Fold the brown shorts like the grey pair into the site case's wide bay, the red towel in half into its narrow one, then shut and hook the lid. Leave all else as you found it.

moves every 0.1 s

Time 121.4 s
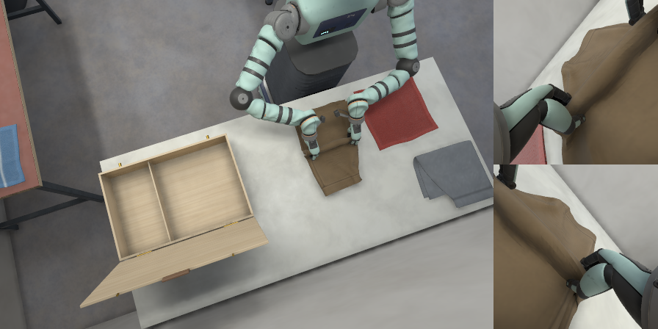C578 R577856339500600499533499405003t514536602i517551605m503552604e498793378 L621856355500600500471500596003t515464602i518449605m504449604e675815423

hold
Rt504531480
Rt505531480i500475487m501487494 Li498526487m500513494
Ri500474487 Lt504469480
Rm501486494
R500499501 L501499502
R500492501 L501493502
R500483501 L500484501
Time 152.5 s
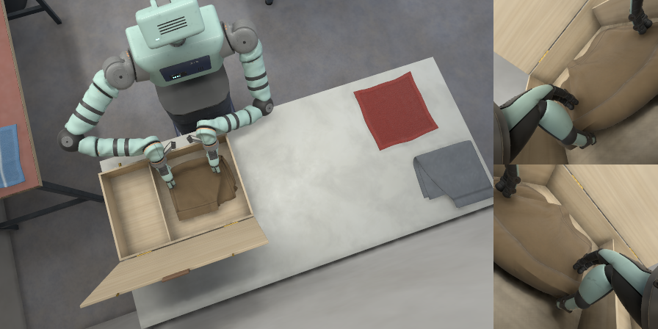C578 R422849310499600500531500405059t512504605i518575605m504575605e342790337 L468849325500600500471500596059t513496604i518425605m503425606e521829385

Ri500503500
hold
Rt500497500i500503500m500503500 Lt500502500i500498500m501498500
Rt500497500i500504500m500504500 Lt500504500i500496500m501496500
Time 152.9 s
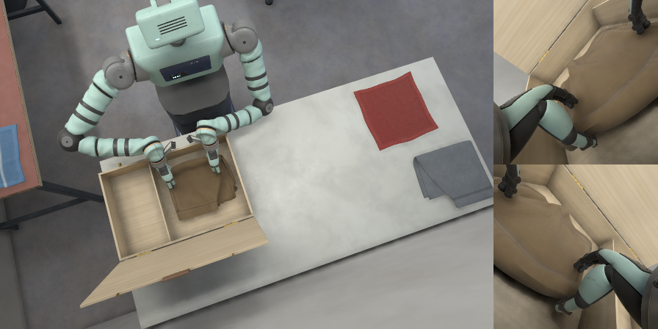C578 R422849310499600500531500405066t512500605i518578605m504578605e342790337 L468849325500600500471500596065t513499604i518422605m503422606e521829385

R500498501i500503500 Lm500497500
hold
R501498501t501498500i500502500m500502500 Lt500502500i500498500m500498500
hold
hold
L500498501
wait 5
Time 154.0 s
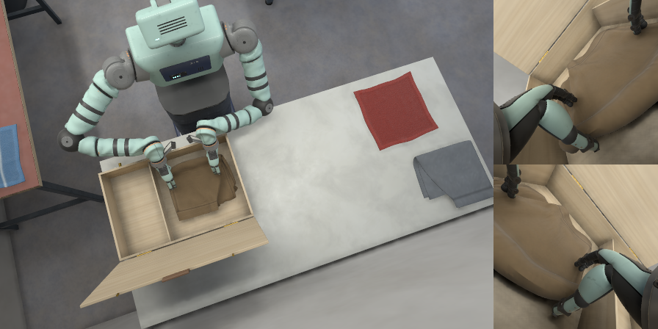C578 R422849310499600500531500405075t513496604i518583605m504582605e342790337 L468849325500600500471500596074t513504604i518417605m504417606e521829385

L501498500
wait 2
L500499501
hold
R500497501 L500497501
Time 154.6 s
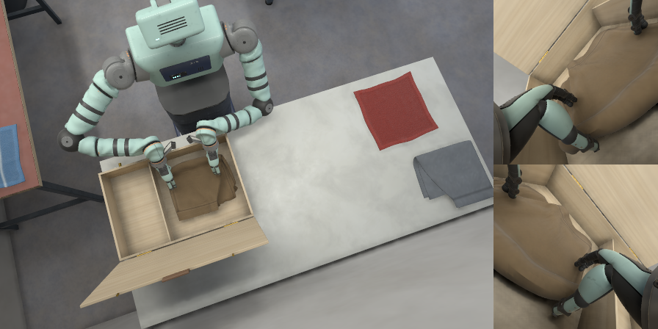C578 R422849310499600500531500405075t513496604i518583605m504582605e342790337 L468849325500600500471500596074t513504604i518417605m504417606e521829385

R500490501 L501491501
R501482501 L501483501e499496496
R501473501 L501473501
R501467502 L501466501e494492489
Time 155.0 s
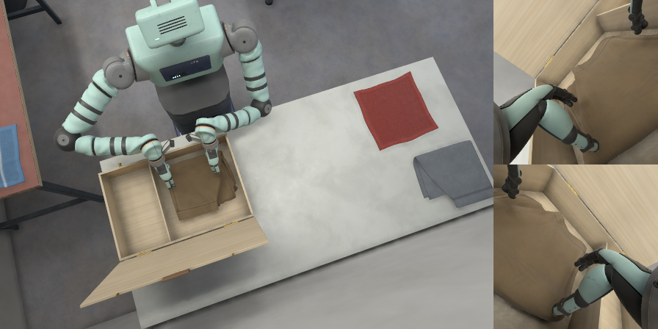C578 R422840310500600500531500405075t513496604i518583605m504582605e341785336 L468840325500600500471500596074t513504604i518417605m504417606e519828384

R500464501499499499500 L501464501499502500500e502485483
R500463501498497499500t500501500i500499500 L501464501498503500500t500499500i500501500e504482482
R500463500498496500500 L503463501498504499500e508479482
R500464499498495500500m500499500 L504463501497505499500t500499500e516470479
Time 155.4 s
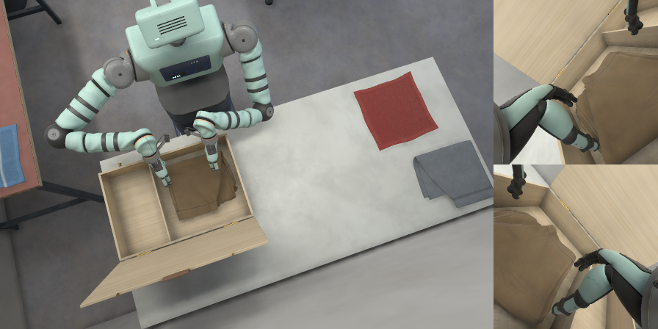C578 R422824310501600497535497406073t513497605i518582605m504582605e339775336 L469824325501600497476503597073t513503604i518418605m504417606e521821376

R500464499498494499500i500499500 L505464501497505500500m500501500e523462478
R500464499498494498500t500501500 L507464501498505500500t500499500i500501500e525456480
R500464498497495499500 L508463501498504499500e525453484
R499465497497495499500m500499500 L508465501498504499500m500501500e522455489
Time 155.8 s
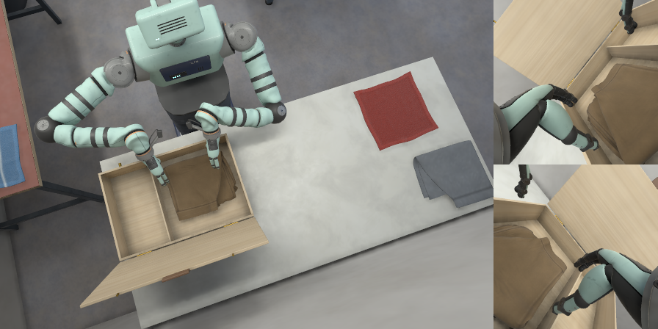C578 R422809308503600494543493410071t513498605i518581605m504582605e336765339 L472809324501600493483507598071t513502604i518419605m504418606e531801367

R499471498498496499500 L507471501498504500500e518464494
R500479499499497500500 L506479501499503500500e514474497
R500489499 L504489501e507486499
Le502497500
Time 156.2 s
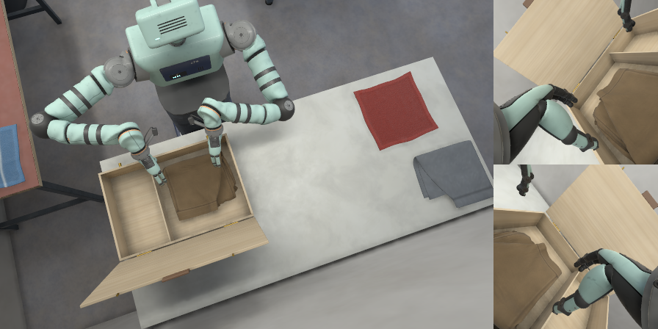C578 R421802307503600493546492412071t513498605i518581605m504581605e334760341 L474802324501600492487508599071t513502604i518419605m504419606e537789365

L500498501
hold
L500498502499500500500
R501498502 B500503500
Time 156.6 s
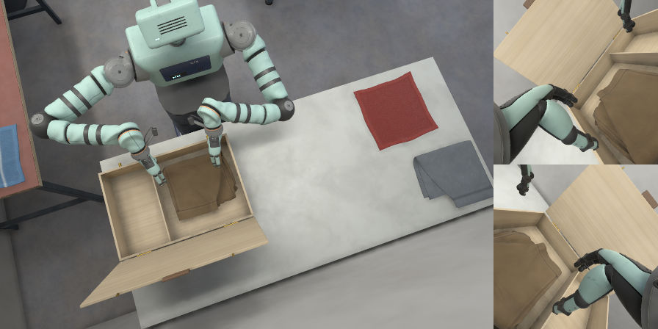C578 R421802307503600493546492412071t513498605i518581605m504581605e334760341 L473802324501600491487509599071t513502604i518419605m504419606e537789365

L501499502 B500507500
B500512500
R503498502499500500500 B500518500
B500524500
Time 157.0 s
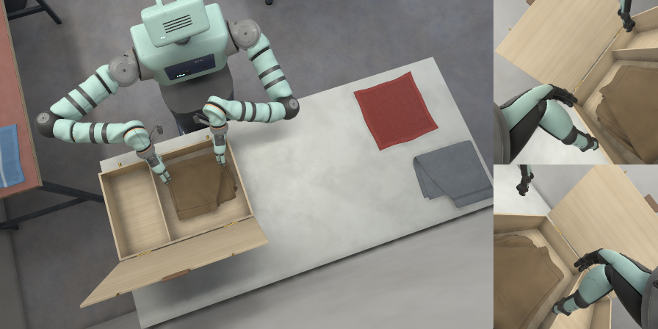C578 R426802309504600492546491412071t513498605i518581605m504581605e340761342 L478802325502600491487509599071t513502604i518419605m504419606e543789367

B500528500
R502498502500500500500 B500532500
B500537500
B500542500
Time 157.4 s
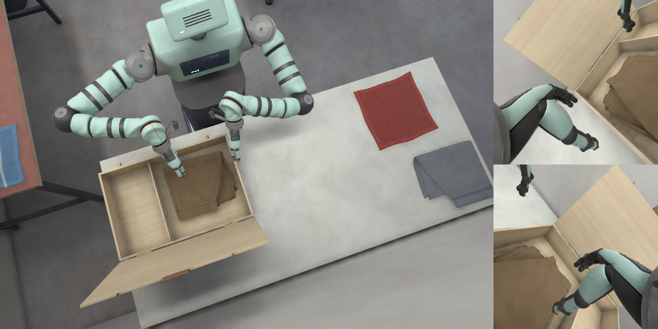C578 R442802314504600492546491412071t513498605i518581605m504581605e353761347 L494802330502600491487509599071t513502604i518419605m504419606e556789372

B499546500
B499550500
B500554500
B500557500
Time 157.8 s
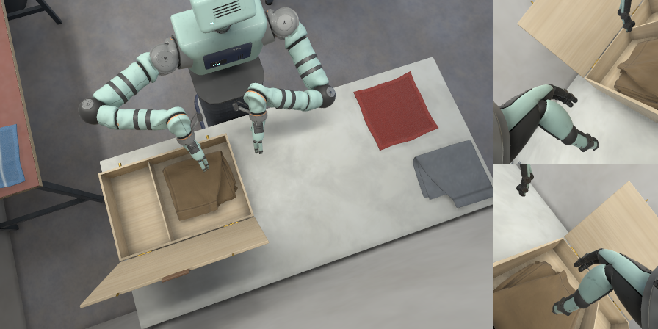C578 R463802321504600492546491412071t513498605i518581605m504581605e374761353 L516802338502600491487509599071t513502604i518419605m504419606e577789378

B500560500
B500563499
B500566499
B499567500
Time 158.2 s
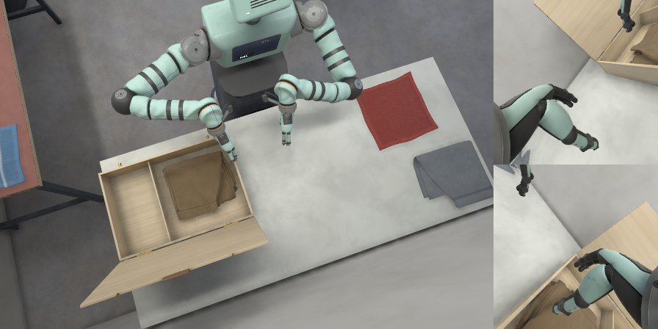C578 R490802330504600492546491412071t513498605i518581605m504581605e400761362 L543802346501600491487509599071t513502604i518419605m504419606e603789387

B499569500
B500571500
B500572500
B499572500
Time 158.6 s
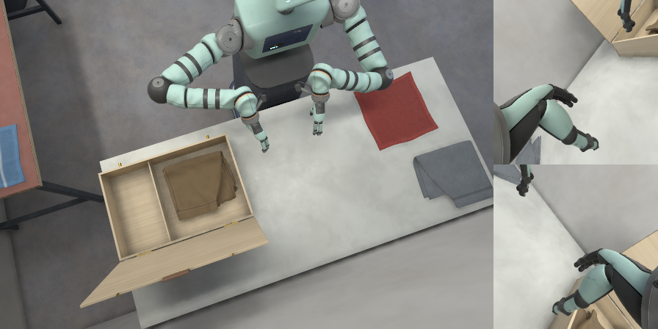C578 R521802340504600492546491412071t513498605i518581605m504581605e430761372 L573802356501600491487509599071t513502604i518419605m504419606e633789396

B499573500
B500573500
B500573500
B500571500
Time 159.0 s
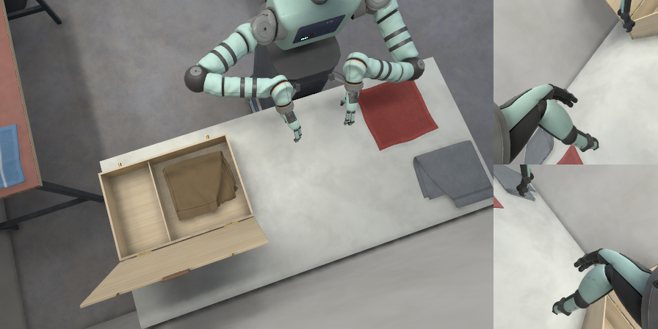C578 R551802350504600492546491412071t513498605i518581605m504581605e461761382 L604802366501600491487509599071t513502604i518419605m504419606e664789406

B500570500
B499569500
B499568500
L500498502 B500565500
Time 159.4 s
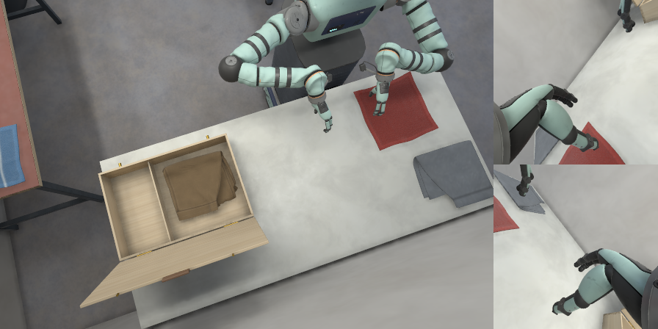C578 R580802359504600492546491412071t513498605i518581605m504581605e490761392 L633802376501600491487509599071t513502604i518419605m504419606e693789416

B500562499
B500559499
B500556500
B500552500
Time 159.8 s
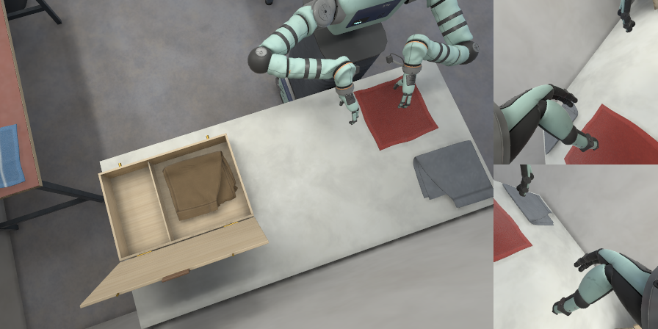C578 R605802367504600492546491412071t513498605i518581605m504581605e515761400 L657802383501600491487509599071t513502604i518419605m504419606e718789424

B499549500
B499545500
B500540500
B500536500
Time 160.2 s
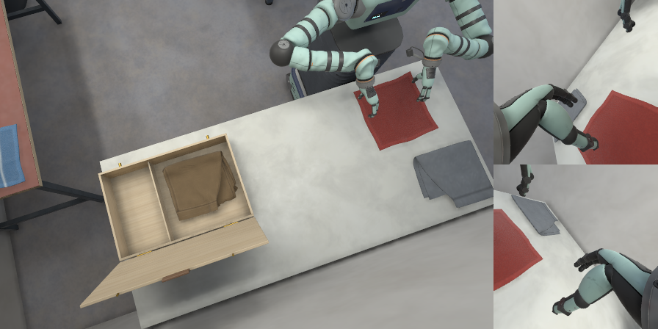C578 R624802373504600492546491412071t513498605i518581605m504581605e534761406 L676802390501600491487509599071t513502604i518419605m504419606e737789430

B500532500
B500527500
B500521500
B500516500
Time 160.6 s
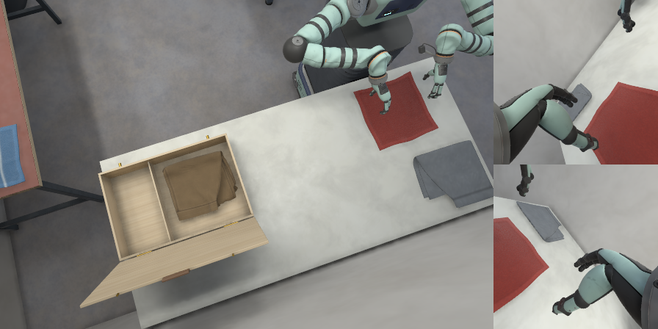C578 R634802376504600492546491412071t513498605i518581605m504581605e546761410 L686802393501600491487509599071t513502604i518419605m504419606e749789434

B500511500
B500506500
hold
hold
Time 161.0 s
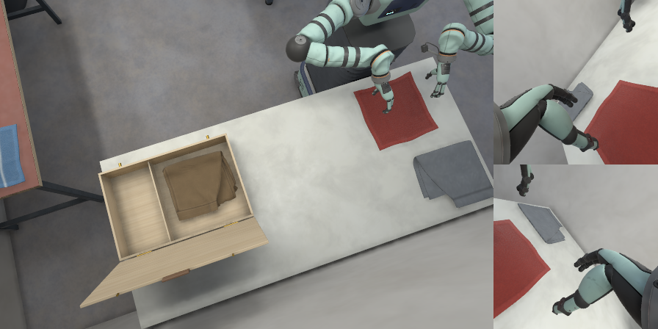C578 R636802377504600492546491412071t513498605i518581605m504581605e549761411 L688802394501600491487509599071t513502604i518419605m504419606e752789435

hold
hold
hold
R506498498500497500500m500501500 L500499505500503500500i500499500
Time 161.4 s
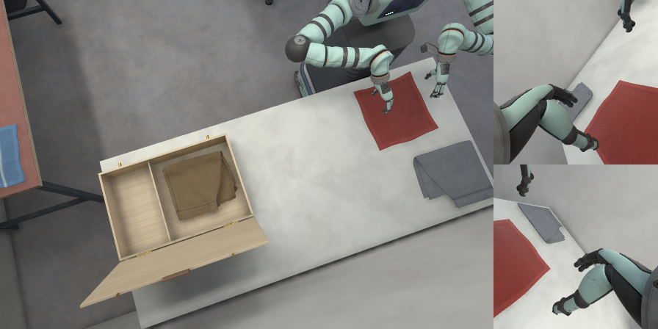C578 R636802377504600492546491412071t513498605i518581605m504581605e549761411 L688802394501600491488509599071t513502604i518419605m504419606e752789435

R511499494500493501500t500498500i500501500m500502500 L499499509500507500500t500502500i500498500m500499500
R516501490500489501500 L497500512501511500500
R520502487501486501500t500498500i500502500m500502500 L496502514501513500500t500502500i500498500m500498500
R522504486501485501500 L496504515501515499500e500522509
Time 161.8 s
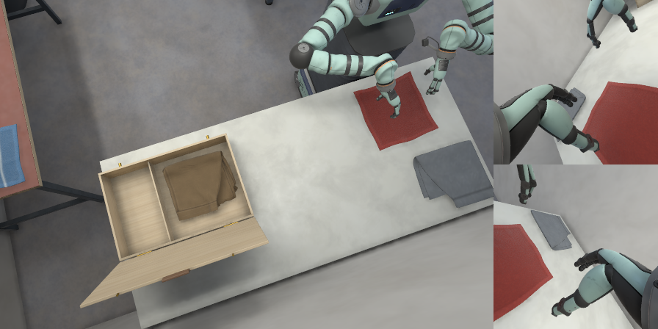C578 R642803372503600494559493420075t513496605i518583605m504583605e553764406 L687803398500600492502508600074t513504604i518417605m504418606e753793437

R522506487500485501500t500498500i500502500m500502500 L496506515502515499500t500502500i500499500m500498500e499524510
R522508489500484501500 L496508515502515500500
R521509490501484501500t500498500i500502500m500502500 L496509515501515500500t500502500i500498500m500498500
R521510490501485501500 L496510514501515500500
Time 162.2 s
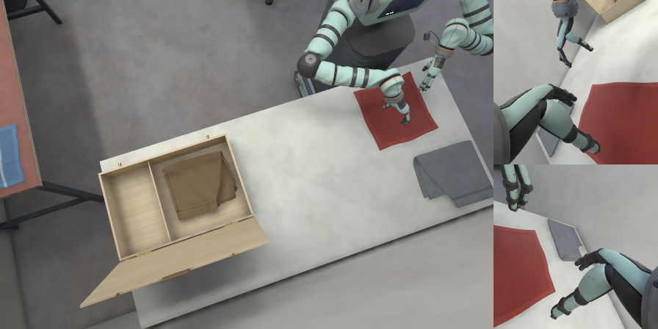C578 R653808366503600497579496439080t513493604i518586605m504585605e561770400 L685807405500600494528506596079t512507604i518414605m504415606e753803442

R521511491500485501500t500499500i500501500m500502501 L496512513502515500500t500502500i500498500m500497500
R521512493500485501500m500502500 L496513512502515500500e496524514
R520514494500485501500t500498499i500501499m500502500 L496514512501514499500t500501500i500499500m500498500e495524515
R520515495500485500500i500501500 L497515512501514499500t500501500e496522516
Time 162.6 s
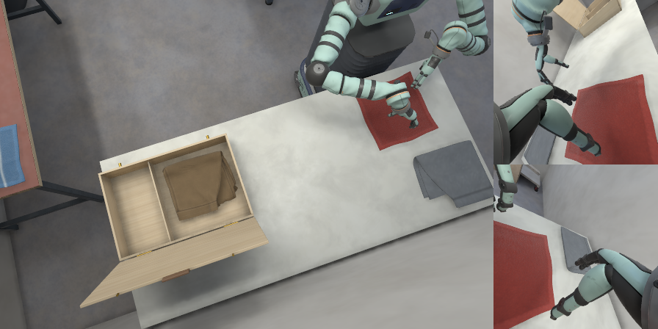C578 R662814362502600498591498458081t513492604i518586605m504587605e569777396 L683814410500600496549503587081t512508604i518413605m504413606e752813448

R520515496500485501500t500498499i500502499m500502500 L497515511502515500500t500502499i500498499m500498499e497521516
R519515497501485501500 L497516510502515500500
R519516497501485501500m499500500 L497517510501515500500m500498500
R519517499500485501500t500499500i500502500m500501500 L497517509501515500500i500498500
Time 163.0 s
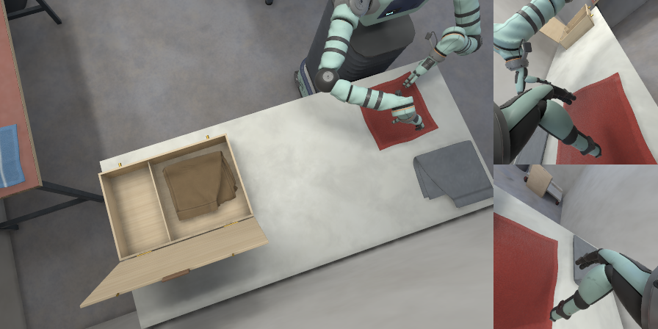C578 R669821360500600500598500478081t513491603i518588604m504589605e579783392 L682821413499600499566501575081t512510603i518412604m504411605e751822455

R519518501500485501500t500499500m500501500 L496518509501515499500
R518521501500485500500 L494521508500515499500e491517516
R518524502499484500500 L491524506500514500500e487519518
R518527503499484500500 L488528504500514500500e485518517
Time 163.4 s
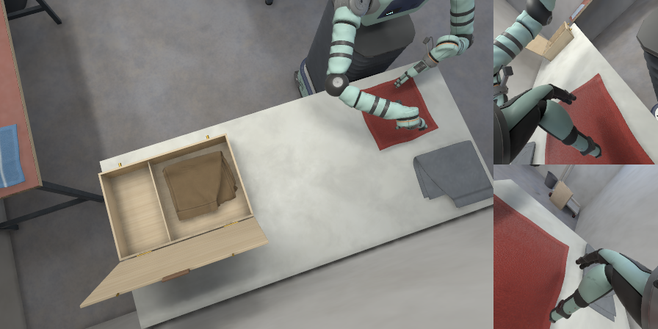C578 R679833360500600500600500505081t513490603i518590604m504589605e590790391 L678833416500600500583500556081t512510603i518412605m504410605e747829462

R519531503500485500500 L486531503500514500500e484517515
R518534503500485500500 L483534502500514500500e483516513
R517534504499485500500 L483534501500514500500e484513511
R514527504499488500500 L486527501500511500500e487509508
